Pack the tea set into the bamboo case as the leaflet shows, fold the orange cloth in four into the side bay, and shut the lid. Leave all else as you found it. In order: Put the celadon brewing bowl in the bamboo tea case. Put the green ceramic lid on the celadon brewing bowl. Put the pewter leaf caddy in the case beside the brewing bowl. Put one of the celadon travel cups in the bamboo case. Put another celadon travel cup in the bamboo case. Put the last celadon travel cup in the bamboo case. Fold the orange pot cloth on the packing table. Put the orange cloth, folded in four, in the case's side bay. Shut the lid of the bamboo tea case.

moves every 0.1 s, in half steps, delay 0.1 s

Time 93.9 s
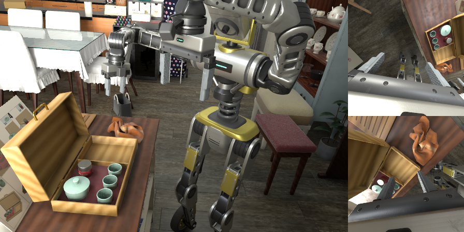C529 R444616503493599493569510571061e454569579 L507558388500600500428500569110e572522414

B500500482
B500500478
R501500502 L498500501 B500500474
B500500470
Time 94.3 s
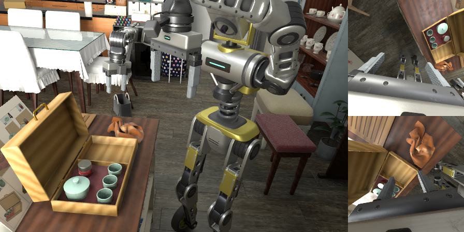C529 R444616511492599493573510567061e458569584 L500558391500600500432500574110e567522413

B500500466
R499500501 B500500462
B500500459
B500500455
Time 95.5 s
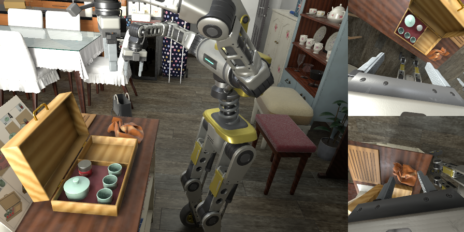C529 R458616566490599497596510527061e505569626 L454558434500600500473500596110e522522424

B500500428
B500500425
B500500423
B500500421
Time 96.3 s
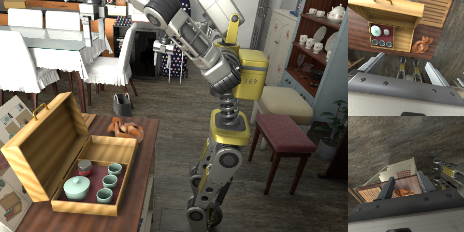C529 R492616607490599502598510484061e556569640 L432558489500600500516500599110e492522448

B500500414
R500500502 L500500502 B500500413
B500500413
B500500412
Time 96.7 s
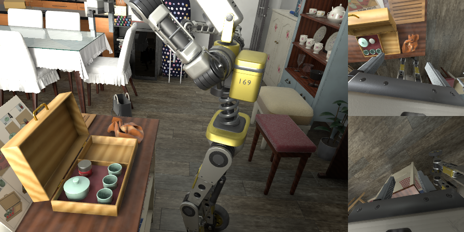C529 R520616623490599504591510459061e590569638 L432558524500600500541500591110e479522469

B500500411
B500500411
B500500412
B500500412
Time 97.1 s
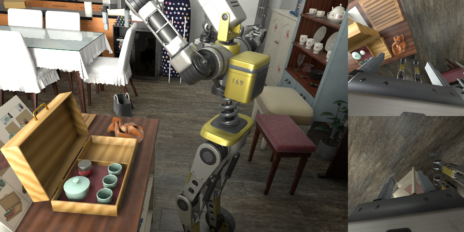C529 R551616631492599507577510436061e623569627 L440558559500600500564500577110e471522494

B500500412
B500500413
B500500414
B500500415
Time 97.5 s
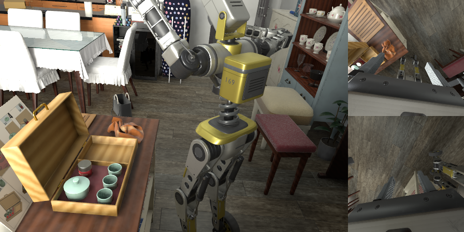C529 R583616630494599508557510419061e652569608 L458558590500600500582500558110e471522519

B500500416
B500500418
B500500419
B500500421
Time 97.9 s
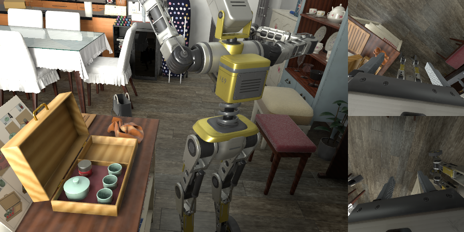C529 R613616622496599510535510407061e674569583 L481558614500600500593500536110e476522542

B500500423
B500500425
B500500427
L498500499 B500500429
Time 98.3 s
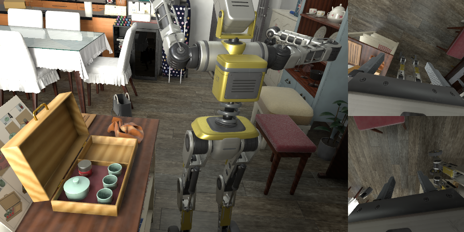C529 R638616608499599510513510401061e688569556 L508558631500600500599500513110e486522562

B500500432
R498500500 B500500435
B500500438
B500500441
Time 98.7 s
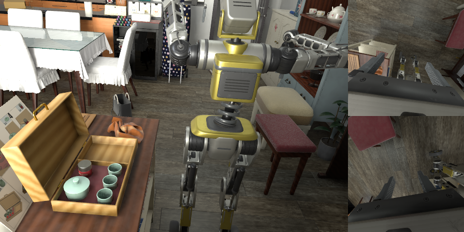C529 R656616592501599510493510401061e695569530 L533558640500600500600500493110e499522577

B500500444
B500500447
B500500451
B500500454
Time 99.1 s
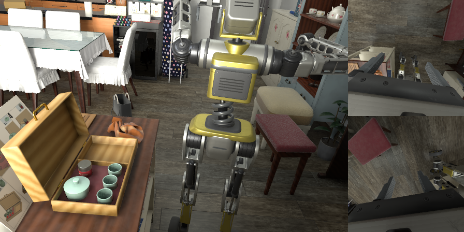C529 R668616576502599510477510403061e697569507 L555558644500600500597500477110e511522588

B500500458
L498500500 B500500462
B500500465
B500500469
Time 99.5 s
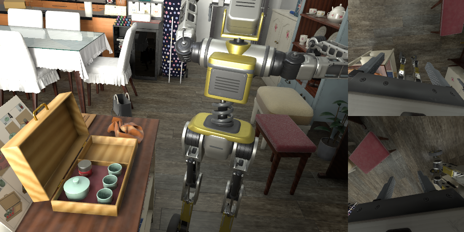C529 R676616561504599510464510407061e695569487 L573558644500600500593500464110e524522595

B500500473
R501500502 B500500477
B500500481
B500500485
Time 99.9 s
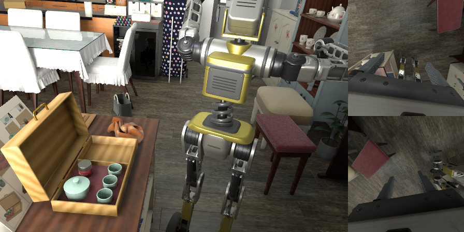C529 R680616553504599509457510410061e693569478 L583558643500600500590500457110e530522598

R498500501 L498500501 B500500489
B500500493
hold
B503500503
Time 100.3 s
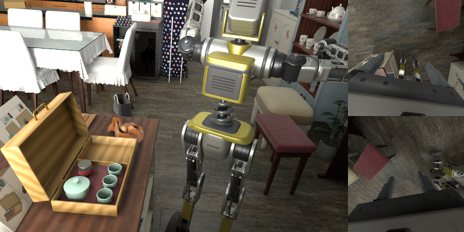C529 R681616551505599509455510411061e693569475 L586558643500600500589500455110e532522599

B507500509
B513500515
B519500520
L499500503 B524501526
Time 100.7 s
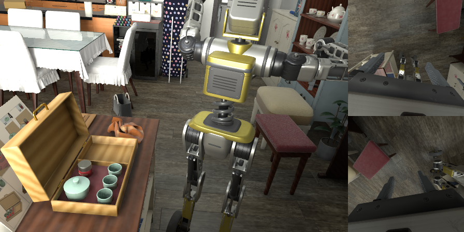C529 R681616558504599510458511410061e695569481 L583558646500600500591500458110e531522601

R501500504 B529501532
R499500503 B533501538
R499500502 B538501543
B543502548
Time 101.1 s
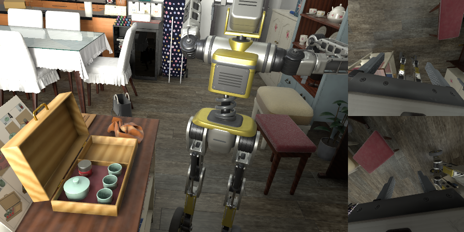C529 R681616581503599510467510406061e702569504 L574558660500600500594500467110e527522608

B547502553
L498502502 B551503558
B555503562
B558504566
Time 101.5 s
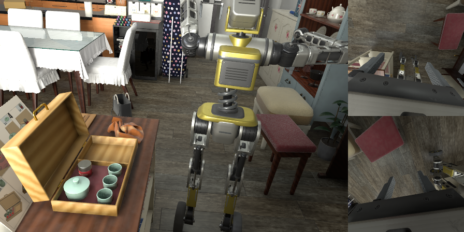C529 R675616618502599510483510402061e708569544 L558558678500600500599500483110e520522619

R498500502 B561504569
R498500502 L498500500 B565504573
B568504576
B569505578
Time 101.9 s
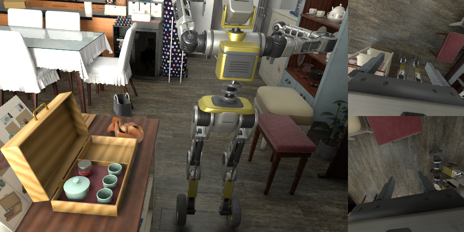C529 R656616671499599510507510401061e705569613 L528558700500600500600500507110e504522635

L498502500 B571506580
B573506582
B574506584
B574506584
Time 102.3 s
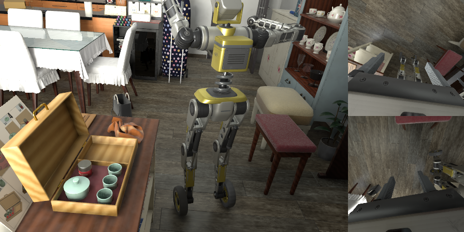C529 R629616712497599510528510405061e693569658 L497558713500600500596500528110e490522643

L498500499 B575506584
B575506585
B574506585
B573505583
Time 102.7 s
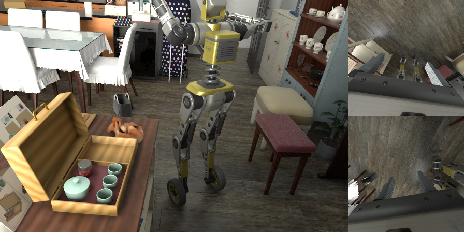C529 R581616756494599508554510416061e652569729 L454558720500600500584500554110e464522651

B573505582
B571505580
B569505578
B567505575
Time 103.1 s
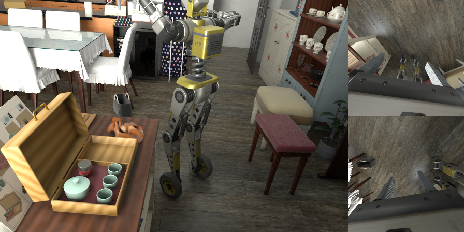C529 R532616782493599507572510432061e607569772 L417558716500600500569500573110e444522652

B564504573
B561504569
B558504566
B555503562
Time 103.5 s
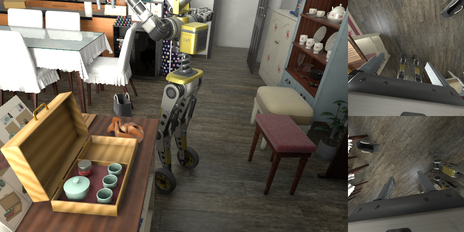C529 R485616793491599505585510448061e561569800 L386558706500600500552500586110e426522648

B551502557
B546502552
B542502548
B538502543
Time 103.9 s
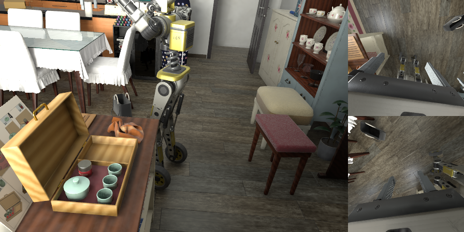C529 R448616796491599504592510463061e522569814 L365558693500600500537500593110e413522643

R502500499 L500500500 B533501537
B528501531
B523500526
L502498502 B518500520
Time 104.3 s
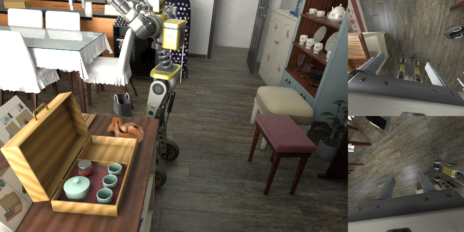C529 R425616794490599503595510472061e497569820 L353558684500600500528500596110e406522639

B512500514
R504498501 B507500508
B503500504
B502500505
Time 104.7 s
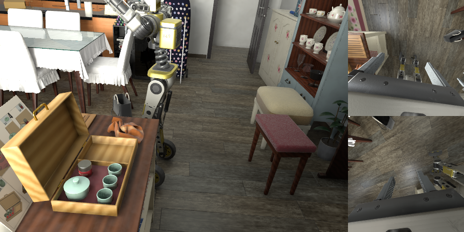C529 R419616793490599503596510475061e490569821 L349558681500600500525500597110e404522638

B504500512
B508500520
R496502499 B511500528
B514501535
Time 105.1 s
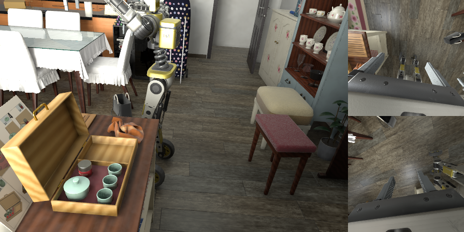C529 R411616790490599502597510480061e480569822 L347558675500600500520500598110e404522634

L500500498 B517501541
B519501547
B521501554
B523501560
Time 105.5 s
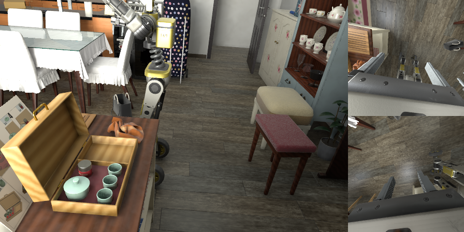C529 R393616782490599501599510492061e462569822 L344558660500600500508500600110e404522627

L500500498 B526501565
R498500498 B528502569
B529502573
B530502576
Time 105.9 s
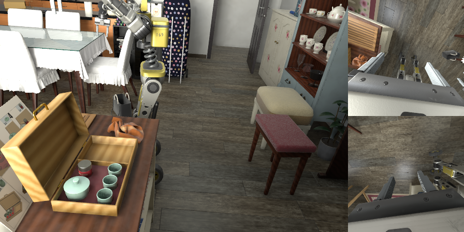C529 R361616761490599498598510514061e416569814 L341558630500600500485500599110e408522611

L502500499 B531502580
B532503582
B533503583
B533503584
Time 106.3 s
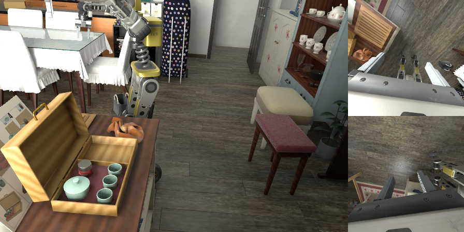C529 R337616735490599496593510535061e384569801 L345558603500600500465500594110e414522600

B533502585
B533502584
B532502583
B532503581
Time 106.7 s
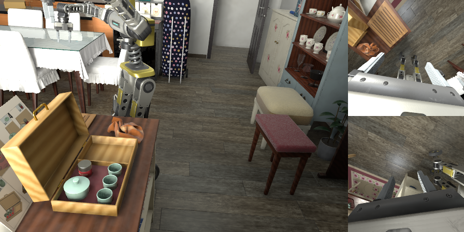C529 R316616698492599494581510557061e345569774 L357558573500600500442500582110e424522587

B531503579
B530502576
B528502572
B527502568
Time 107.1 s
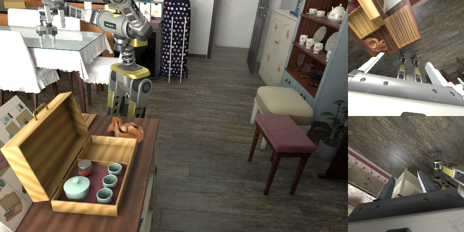C529 R305616656493599492564510576061e310569732 L377558546500600500423500564110e440522576

B525501563
B523501558
L498500501 B520501552
B518501546
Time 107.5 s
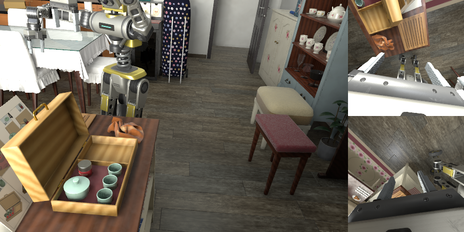C529 R304616630495599491551510585061e298569709 L393558532500600500414500551110e448522573

R501498502 B515500539
B513500532
R499500503 B510500525
B507500518
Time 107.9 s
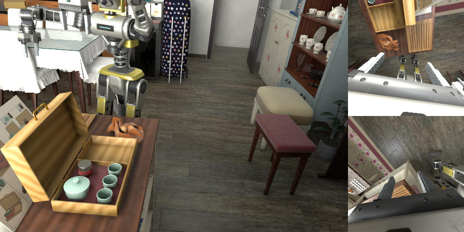C529 R306616610496599491540510591061e290569685 L405558524500600500409500540110e457522570

L498500501 B504500511
R499500503 B502500506
R499500502 B500500511
B500500524
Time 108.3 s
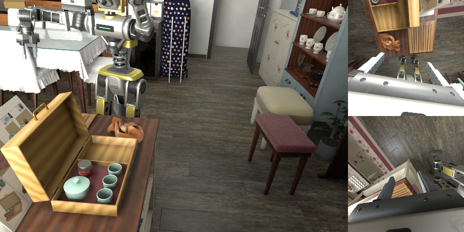C529 R306616607496599490538510592061e289569681 L408558522500600500408500538110e458523570

B500500540
R503500497 L504500499 B500500553
L504500499 B500500563
B500500569
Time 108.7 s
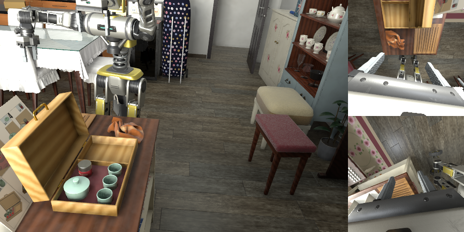C529 R314616593497599490526510596061e287569667 L425558522500600500403500526110e467522575

B500500572
B500500571
B500500565
B500500556
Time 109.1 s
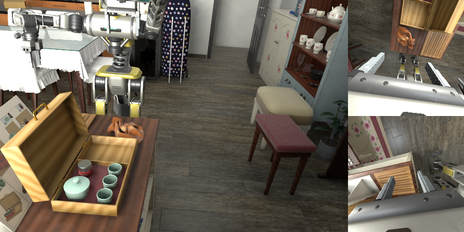C529 R330616572499599490505510599061e288569639 L454558527500600500400500505110e484522587

B500500545
B500500531
L498500500 B500500515
R498500502 L496500499
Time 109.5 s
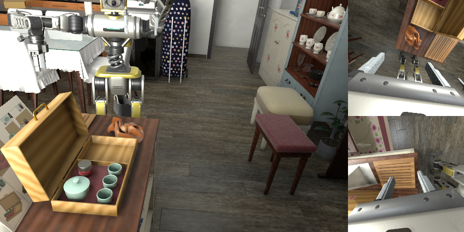C529 R341616562501599490493510599061e291569621 L469558532500600500400500493110e493522597

hold
hold
hold
L485532504494468499488e521500508
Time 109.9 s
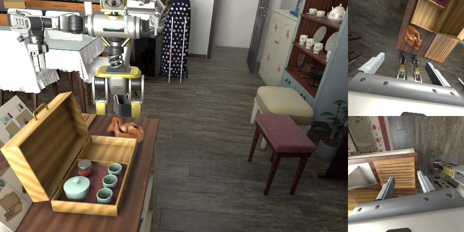C529 R341616563501599490493510599061e292569621 L469558532500600500400500493110e493523597

L470562509487434496476e532498516
L463574514483416495500e528498515
L463574512482408497489e515502505
L465572512482406497500e500502498
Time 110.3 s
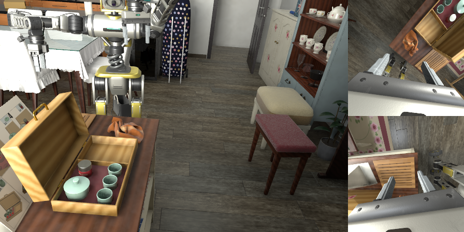C529 R341616563501599490493510599061e292569621 L463571534505599491415500448075e498522600

L468570511483406495488e489504492
L469568513481406495500e478506484
L467568513480406497488e469504482
L467570515480406499500e463508477
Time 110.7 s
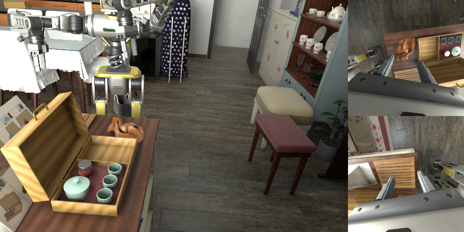C529 R341616563501599490493510599061e292569621 L456586537517597485467492406051e496523598

L467572515478408498487e456512474
L465576516476408500500e456522470
L463578516473408502494e450524471
L460580518471410503500e449530467
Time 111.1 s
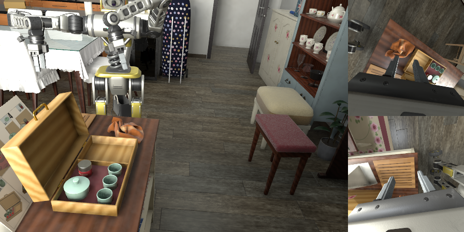C529 R341616563501599490493510599061e292569621 L447604540530594485541473413032e484527591

L461580516467410502500e442530470
L461580516463412504500e444538470
L463580516459414503500e442544472
L463576516457414503500e448554471
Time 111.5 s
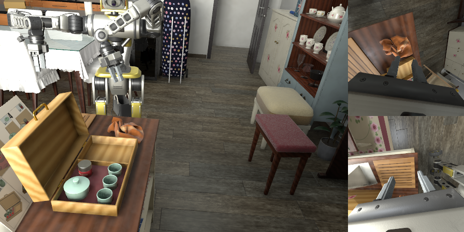C529 R341616563501599490493510599061e292569621 L440619543537591483580459456032e475533586

L465572514455416502500e459572467
L465570512453418504500e465584468
L467568513451418504500e467598470
L469566513449418501500e465602478
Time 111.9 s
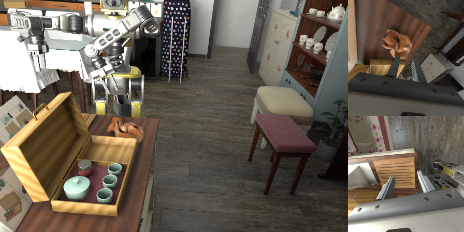C529 R341616563501599490493510599061e292569621 L433635546547586479587457524032e465548579

L469566515449418501500e460606487
L467568517449418501500e449602499
Re500498500 L465572516451420502500e443600511
L464572518453426502500e442598520
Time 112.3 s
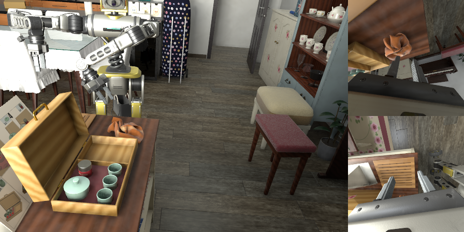C529 R341616563501599490493510599061e292569621 L426650550559578482554478581032e456570576

L469566517459436501500e449588528
L480540511475460502500e466552521
Le493518507
L500500500
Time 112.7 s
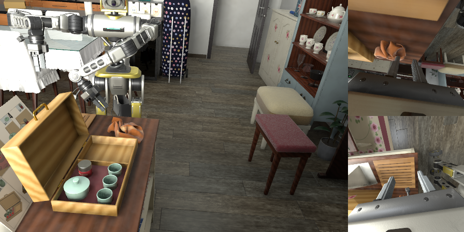C529 R341616563501599490493510599061e292568621 L420661553565575488518500598032e445587581

hold
L502502498
L519520493500498500500
L536536490500494500500
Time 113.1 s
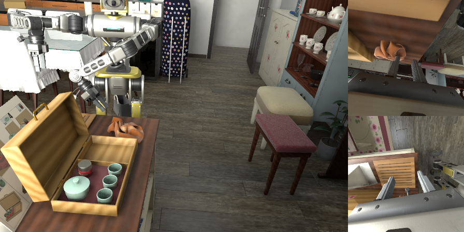C529 R341616563501599490493510599061e292568621 L421661552565575487519500598032e446588581

L540540491500494500500
L534536492500496500500e524530500
L529532495e522530500
L525530496
